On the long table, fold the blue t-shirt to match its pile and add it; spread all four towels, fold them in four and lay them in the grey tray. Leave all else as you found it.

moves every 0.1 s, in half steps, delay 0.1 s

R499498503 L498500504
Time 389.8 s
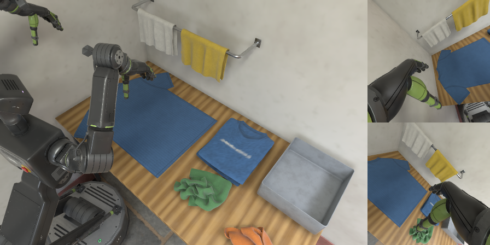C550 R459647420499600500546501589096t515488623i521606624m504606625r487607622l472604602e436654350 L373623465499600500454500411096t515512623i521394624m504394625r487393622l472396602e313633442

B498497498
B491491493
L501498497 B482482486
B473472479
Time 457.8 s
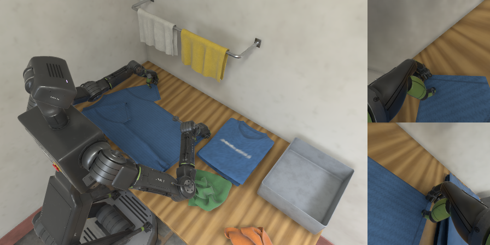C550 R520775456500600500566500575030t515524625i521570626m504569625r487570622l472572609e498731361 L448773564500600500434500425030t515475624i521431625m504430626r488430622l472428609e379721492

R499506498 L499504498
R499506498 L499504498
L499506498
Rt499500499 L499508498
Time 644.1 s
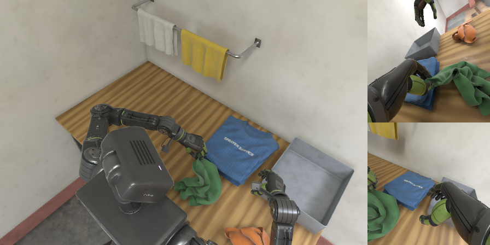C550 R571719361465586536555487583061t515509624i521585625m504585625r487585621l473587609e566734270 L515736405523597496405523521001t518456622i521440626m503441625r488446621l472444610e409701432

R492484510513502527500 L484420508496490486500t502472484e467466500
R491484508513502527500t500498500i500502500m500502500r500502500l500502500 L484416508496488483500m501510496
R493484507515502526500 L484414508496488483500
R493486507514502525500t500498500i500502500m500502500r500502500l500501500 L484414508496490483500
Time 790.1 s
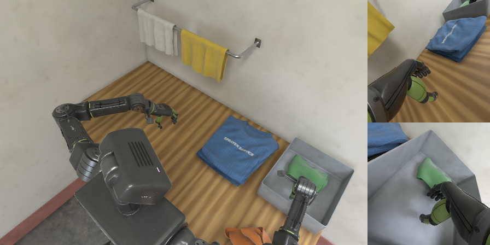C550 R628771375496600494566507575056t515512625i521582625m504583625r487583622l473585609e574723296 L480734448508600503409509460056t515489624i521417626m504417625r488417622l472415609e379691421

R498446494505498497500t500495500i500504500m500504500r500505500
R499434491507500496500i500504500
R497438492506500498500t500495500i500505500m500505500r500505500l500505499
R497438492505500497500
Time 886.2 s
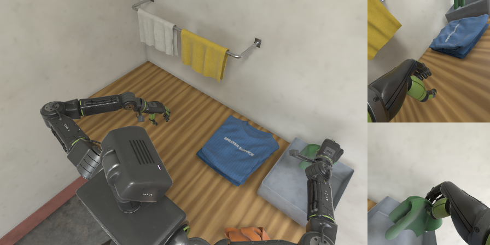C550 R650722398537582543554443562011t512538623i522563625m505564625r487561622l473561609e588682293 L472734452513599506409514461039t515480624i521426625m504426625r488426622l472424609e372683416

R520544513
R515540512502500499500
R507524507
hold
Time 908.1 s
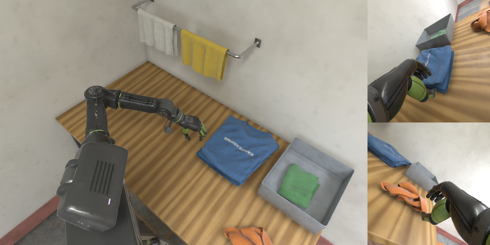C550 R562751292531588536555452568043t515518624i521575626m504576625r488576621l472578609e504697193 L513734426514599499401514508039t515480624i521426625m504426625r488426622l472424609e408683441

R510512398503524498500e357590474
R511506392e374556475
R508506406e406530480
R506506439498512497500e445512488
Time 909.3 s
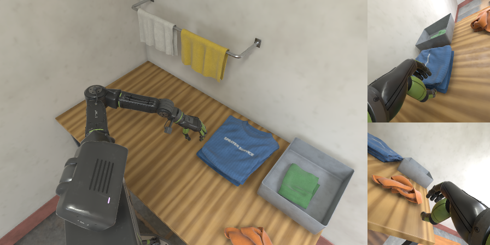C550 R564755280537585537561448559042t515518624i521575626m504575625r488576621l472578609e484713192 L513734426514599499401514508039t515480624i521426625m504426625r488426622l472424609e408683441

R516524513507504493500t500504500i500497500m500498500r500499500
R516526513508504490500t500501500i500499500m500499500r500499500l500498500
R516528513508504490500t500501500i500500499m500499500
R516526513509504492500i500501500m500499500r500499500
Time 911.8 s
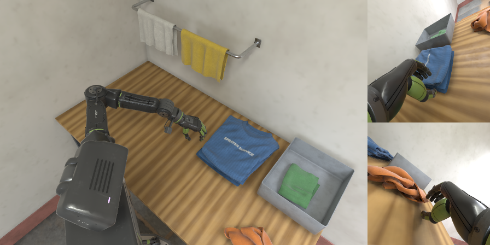C550 R577772290550574544556433548036t515521625i521572625m504572625r488573621l472575609e484736208 L513734426514599499401514508039t515480624i521426625m504426625r488426622l472424609e408683441

R509500506
R509500506
R509500506
R508498505
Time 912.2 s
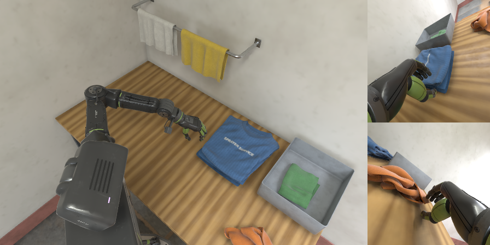C550 R579772291551574544556433549036t515521625i521572625m504572625r488573621l472575609e486737210 L513734426514599499401514508039t515480624i521426625m504426625r488426622l472424609e408683441

R508500505
R509500506
R509498506
R507498507
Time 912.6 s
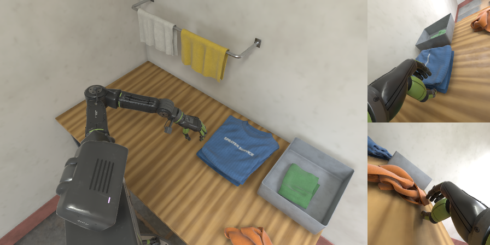C550 R581772292551574544556433549036t515521625i521572625m504572625r488573621l472575609e489737211 L513734426514599499401514508039t515480624i521426625m504426625r488426622l472424609e408683441

R507498507
R507498507
R508500505
R508498505
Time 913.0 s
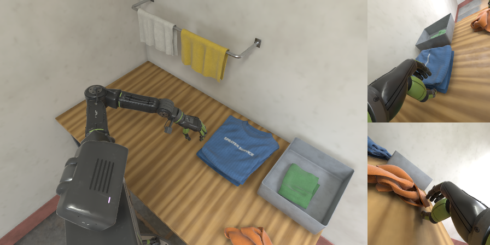C550 R583772294551574544556433549036t515521625i521572625m504572625r488573621l472575609e490738212 L513734426514599499401514508039t515480624i521426625m504426625r488426622l472424609e408683441

R505498504
hold
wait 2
Rt500504499i500499500r500494500l500494500
Rt500508498i500496499m500498499
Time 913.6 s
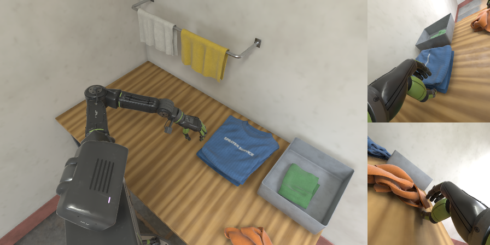C550 R583772295551574544556433549036t515521625i521572625m504572625r488573621l472575609e491738213 L513734426514599499401514508039t515480624i521426625m504426625r488426622l472424609e408683441

Rt500505500i500495500m500495500
R500498500r500499500
Ri500501500m500501500r500498500l500498500
Rt501510498i500495499m500498500r500496500l500496500
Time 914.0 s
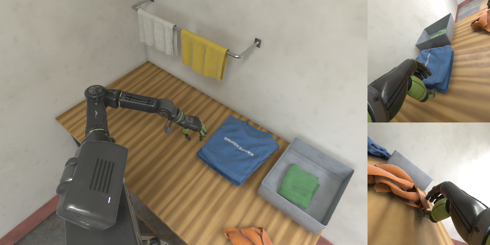C550 R583772295551574544556433549027t515527625i521568625m504568625r488567621l472569609e491738213 L513734426514599499401514508039t515480624i521426625m504426625r488426622l472424609e408683441

Rt501518495i500491498m500496499
R500496500t501519494i500489498m500494499r500497500l501497500
Rt501513495i500492498m500495498r500498500l501497500
R500498500t501507498i500495499m500496499r500497500l500497500
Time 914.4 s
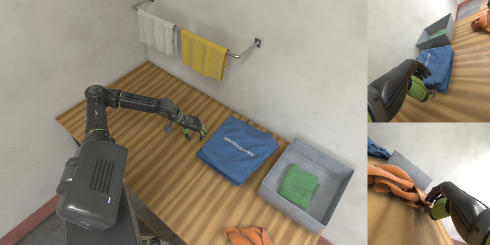C550 R584772295551574544556433548005t516543620i521560624m504564624r488563621l472565609e491738213 L513734426514599499401514508039t515480624i521426625m504426625r488426622l472424609e408683441

R500498500
Ri499495499m500497500r500498500l500498500
R500498500t501507498i499493498m500497500r500498500l500498500
R502498499m500497500r500498500l500498500
R502498499t501508497i500492498m500497499r500498500l500498500
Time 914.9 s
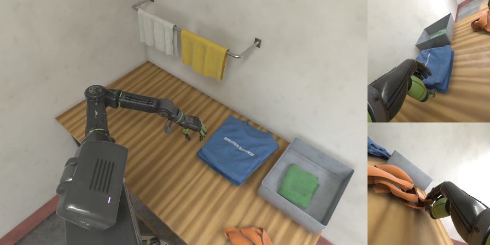C550 R584772295551574544556433549002t516544621i521560624m504561624r488560621l472562609e492738213 L513734426514599499401514508039t515480624i521426625m504426625r488426622l472424609e408683441

Rm500496499r500498500l500498500
Rt501508497r500498500
Rt501509497i499491497l500498500
Rr500498500
Rm501496499
Rt501510496i500490497
Rl500499500
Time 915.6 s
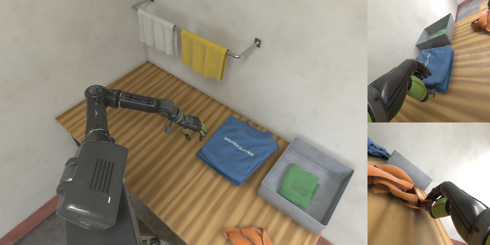C550 R584772295551574544556433549001t516544621i521560625m505559625r488555621l472557609e492738213 L513734426514599499401514508039t515480624i521426625m504426625r488426622l472424609e408683441

Rr500499500
Rm500496498
Ri499490497
hold
Rt501511496l500499500
hold
Ri500489496m500496498
Rm500495498r500499500
R498496501
R498486501
R497472502t501512495
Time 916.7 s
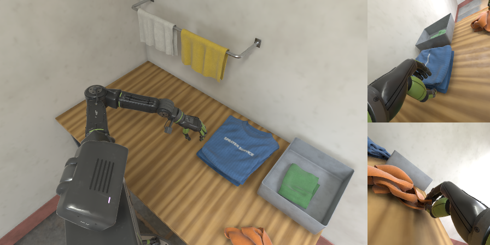C550 R584770296551574544556433548000t517544622i521560625m504559625r488554621l472556609e492738213 L513734426514599499401514508039t515480624i521426625m504426625r488426622l472424609e408683441

R495464503499502498500
R494460506
R495456508
R495452508
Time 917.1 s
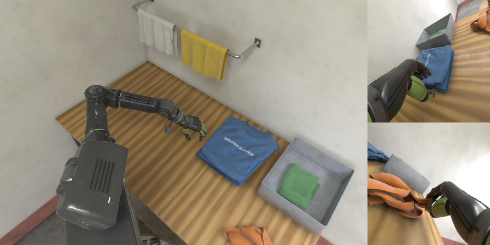C550 R583761297551574543556433548000t517544622i521560625m504559625r488554621l472556609e492737212 L513734426514599499401514508039t515480624i521426625m504426625r488426622l472424609e408683441

R494446509
R493442512
R493438514
R493436514
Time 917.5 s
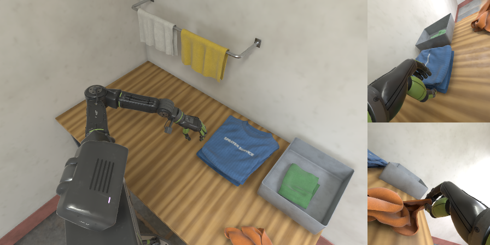C550 R582749301551574543556433548000t517544622i521560625m504559625r488554621l472556609e494735211 L513734426514599499401514508039t515480624i521426625m504426625r488426622l472424609e408683441

R493438514502500499500
R491442515502502499500
R491446515502502499500
R493448514502502499500
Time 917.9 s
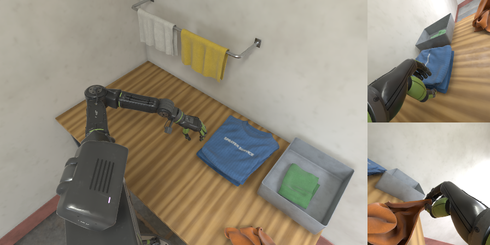C550 R581738304552574543556432547000t517544622i521560625m504559625r488554621l472556609e497735212 L513734426514599499401514508039t515480624i521426625m504426625r488426622l472424609e408683441

R493454514502502499500
R493460512502502499500
R493464512
R494468509502502499500
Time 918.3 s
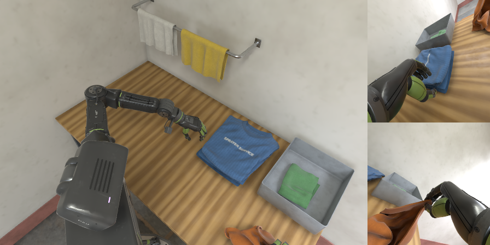C550 R580728307553573543557432546000t517544622i521560625m504559625r488554621l472556609e501735215 L513734426514599499401514508039t515480624i521426625m504426625r488426622l472424609e408683441

R496480505
hold
hold
hold
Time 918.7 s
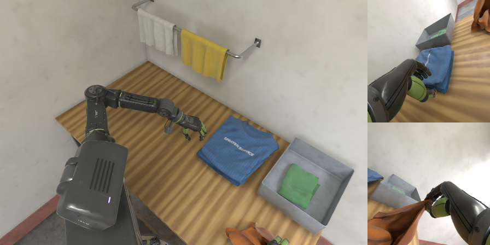C550 R580727308554573543557431545000t516544622i521560625m504559625r488554621l472556609e502736216 L513734426514599499401514508039t515480624i521426625m504426625r488426622l472424609e408683441

hold
hold
hold
R498498497
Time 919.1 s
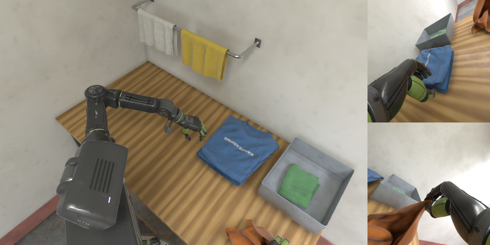C550 R580727308554573543557431545000t516544622i521560625m504559625r488554621l472556609e502736216 L513734426514599499401514508039t515480624i521426625m504426625r488426622l472424609e408683441

hold
hold
hold
R495482503
R494464509499502498500
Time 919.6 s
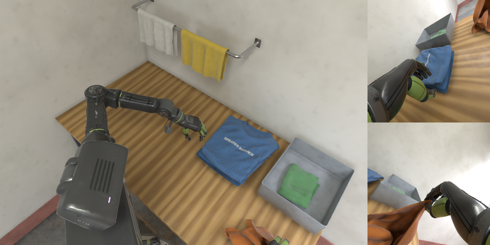C550 R579726308554573543557431545000t516544622i521560625m504559625r488554621l472556609e502736216 L513734426514599499401514508039t515480624i521426625m504426625r488426622l472424609e408683441

R490456511
R490456511502502499500
R490452514
R488448515502502499500
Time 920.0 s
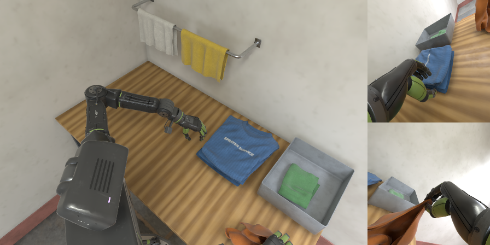C550 R578718311555572542557431544000t516544622i521560625m504559625r488554621l472556609e508735220 L513734426514599499401514508039t515480624i521426625m504426625r488426622l472424609e408683441

R488444515502504496500
R488442518
R487438520502502499500
R485434522502502499500
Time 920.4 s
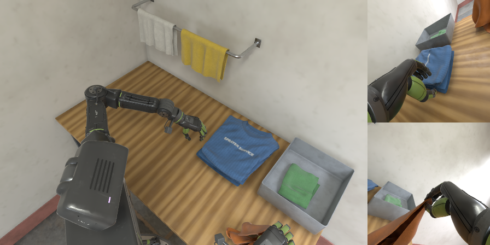C550 R576706315557571542557429543000t516544622i521560625m504559625r488554621l472556609e516734228 L513734426514599499401514508039t515480624i521426625m504426625r488426622l472424609e408683441

R484432523502502496500
R480428525502504496500
R481426526503504498500
R481424529503502498500
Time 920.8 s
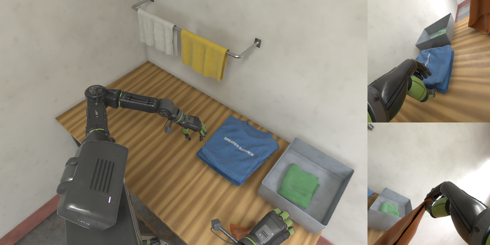C550 R573691321559569541556428540000t516544622i521560625m504559625r488554621l472556609e527729240 L513734426514599499401514508039t515480624i521426625m504426625r488426622l472424609e408683441

R482424531502502496500
R480424532502502496500
R480422532504502495500
R480424532504500495500
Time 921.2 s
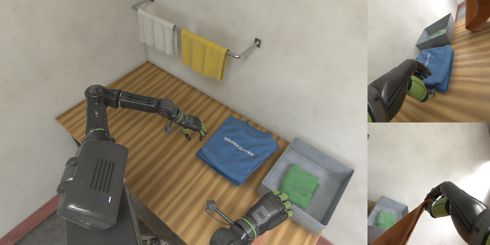C550 R570674328562567542555426538000t516544622i521560625m504559625r488554621l472556609e538719255 L513734426514599499401514508039t515480624i521426625m504426625r488426622l472424609e408683441

R480430532504500495500e532440556
R480430532504502495500l501499500
R480434532
R482438531502500496500
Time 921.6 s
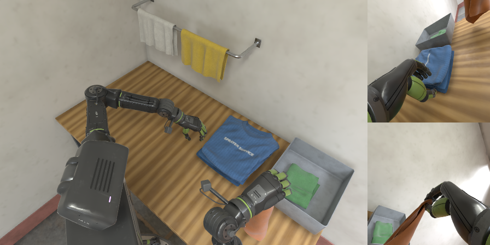C550 R566659336564564542553423536000t516544622i521560625m504559625r488554621l472556609e544706267 L513734426514599499401514508039t515480624i521426625m504426625r488426622l472424609e408683441

R483442528504500495500
R481446526
R483450525502502496500e507444529
R485454524e509438511
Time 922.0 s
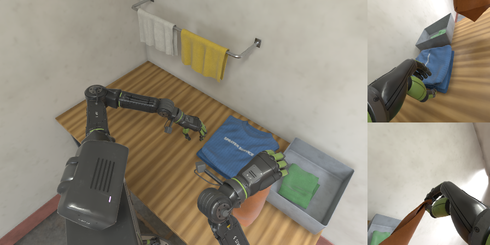C550 R562646344566561543551421534000t516544622i521560625m504559625r488554621l473556609e546694276 L513734427514599499401514508039t515480624i521426625m504426625r488426622l472424609e408683441

R485458522503500498500e507436503
R487460520503500498500e506444501
R487462520502500496500e504446499
R488466518e500446500
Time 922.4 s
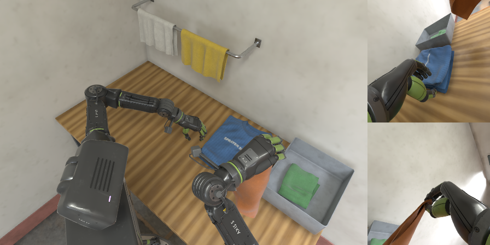C550 R560638350568559543550420532000t516544622i521560625m504559625r488554621l473555609e547681276 L513735426514599499401514508039t515480624i521426625m504426625r488426622l472424609e408683441

R491476508e500468500
hold
hold
hold
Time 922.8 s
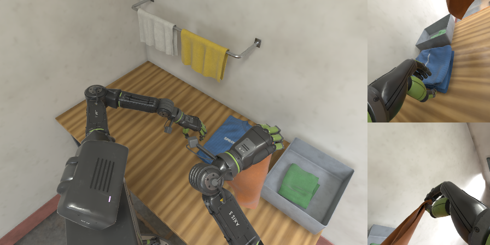C550 R559635351568559543550419532000t516544622i521560625m504559625r488554621l473555609e547677276 L513734426514599499401514508039t515480624i521426625m504426625r488426622l472424609e408683441

hold
hold
hold
hold
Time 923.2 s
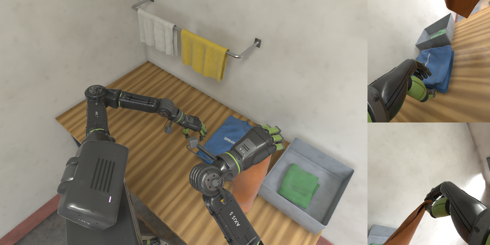C550 R559635351568559543549419532000t516544622i521560625m504559625r488554621l473555609e547677276 L513734426514599499401514508039t515480624i521426625m504426625r488426622l472424609e408683441

hold
hold
L499496496
L502494489498504497500
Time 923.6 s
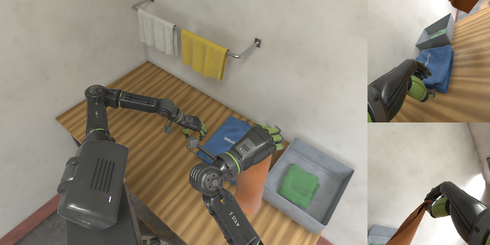C550 R559635351568559543549419532000t516544622i521560625m504559625r488554621l473555609e547677276 L513734426514599499401514508039t515480624i521426625m504426625r488426622l472424609e408683441

L507490481497508495500
L511484476496510491500
L514478470494512487500
L513476465493514486500
